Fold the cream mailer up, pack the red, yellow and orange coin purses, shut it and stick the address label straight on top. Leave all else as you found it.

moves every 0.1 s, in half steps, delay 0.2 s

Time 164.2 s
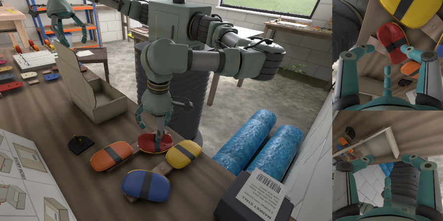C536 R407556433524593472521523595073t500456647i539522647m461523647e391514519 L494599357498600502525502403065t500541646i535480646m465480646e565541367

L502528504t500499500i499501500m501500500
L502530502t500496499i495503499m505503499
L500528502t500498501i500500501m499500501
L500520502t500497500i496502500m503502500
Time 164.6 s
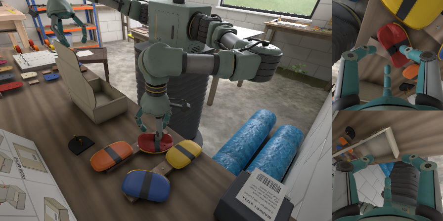C536 R407556433524593472521523595073t500456647i539522647m461523647e391514519 L494604358500600500525500403059t500539646i532482646m468481646e564543367

L500508502i498501501m501501501
L502500498i498501500m501501500
L502498494t500495499i494503499m505503499
L503498492t500491498i490506497m510505497
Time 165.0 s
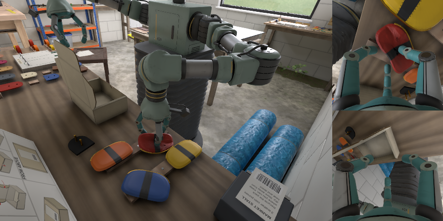C536 R407556433524593472521523595073t500456647i539522647m461523647e391514519 L494606357500600500525500403054t500536646i530483647m470483647e564545367

L503498492t500494499i493504498m507504498
L503496492t500493499i492505498m508505498
L503496492t500501502i501500502m499499502
L503496492t500493502i495503502m505503502
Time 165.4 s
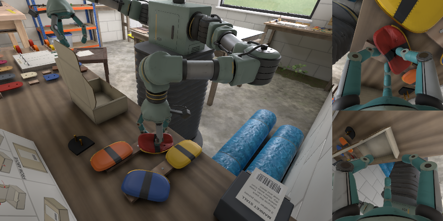C536 R407556433524593472521523595073t500456647i539522647m461523647e391514519 L494607355500600500525500403036t500528645i521488645m478487644e564545367

L503496492t500491501i493504502m506504502
L503496492t500488500i491505501m509505501
L503498492t500494500i495503500m504502500
L503498492t500495500i495503500m505503500
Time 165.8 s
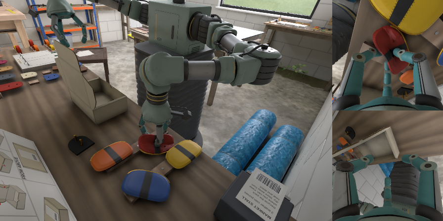C536 R407556433524593472521523595073t500456647i539522647m461523647e391514519 L495606353500600500525500403019t500518647i514491647m485491647e565544367

L502498494t500495500i495504500m505503500
L502498496t500495500
L502496500t500494500i494504499m505503500
L502490502t500494499i494504499m505504499
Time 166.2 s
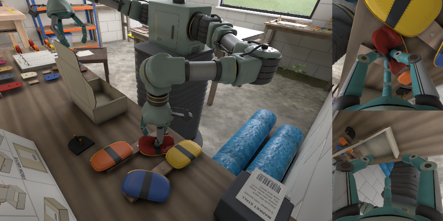C536 R407556433524593472521523595073t500456647i539522647m461523647e391514519 L495606352500600500525500403011t500515647i510493648m488492647e565544367

L502480502t500493499i494504499m506504499
L500464502t500497499i494505499m507505499
L500452502i493506498
L500438502t500494497i495504497m504504497
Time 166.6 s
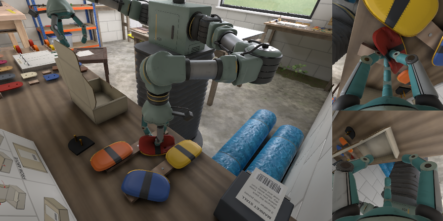C536 R407556433524593472521523595073t500456647i539522647m461523647e391514519 L495604352500600500525500403007t500513649i507494649m490493649e565543367

L500428502t500489496i492506495m508506495
L500420502t500485494i489508492m511508492
L500422504t500485493i487509491m513509491
L500446504
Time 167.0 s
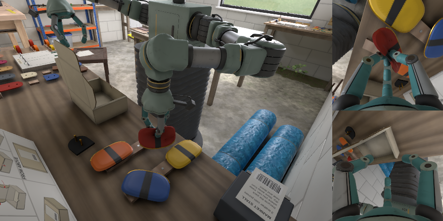C536 R407556433524593472521523595073t500456647i539522647m461523647e391514519 L495590352500600499525500403002t500512649i504495647m493494648e565538367

hold
hold
L500498502
hold
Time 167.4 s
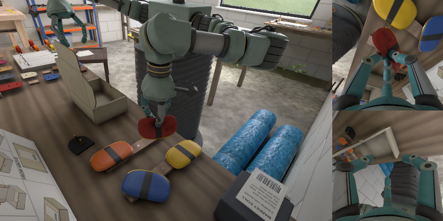C536 R407556433524593472521523595073t500456647i539522647m461523647e391514519 L495586352500600500525500403002t500512648i504495647m493495647e564534367

L497496508500502500500
L474490530496516500500m513509492
L450486558492530503500
L432482578490540505500
L426480584491542507500
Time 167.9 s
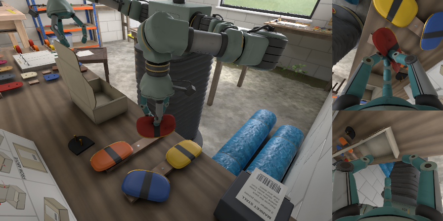C536 R407556433524593472521523595073t500456647i539522647m461523647e391514519 L490585358499600497514497401002t500512648i504495647m493495648e561534367

L426480584492542507500e436484499
L426482582492542507500
L424486582490542505500
L420490583490544505500
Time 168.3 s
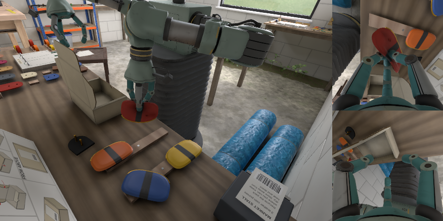C536 R407556433524593472521523595073t500456647i539522647m461523647e391514519 L478582370494600493491493401002t500512648i504495647m493495648e551531366

L414494585488544505500
L410498585488542503500
L409502587488542503500
L407504588488542503500
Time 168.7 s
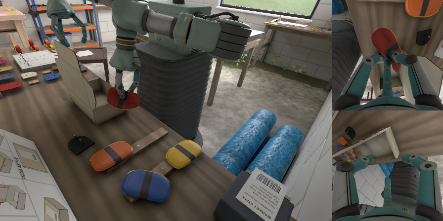C536 R407556433524593472521523595073t500456647i539522647m461523647e391514519 L462581385489599488465485408002t500512648i504495647m493495648e534529368

L406506586488542503500
L410510581488540503500
L421524568490534503500
L438544551492528503500
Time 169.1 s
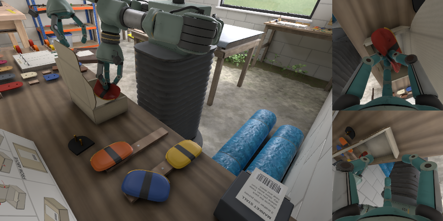C536 R407556433525593472521523595073t500456647i539522647m461523647e391514519 L443583402484597484440477423002t500512648i504495647m493495648e515527374

L456568530494520502500
L471582512496514502500
L484584503498508500500
L492572501
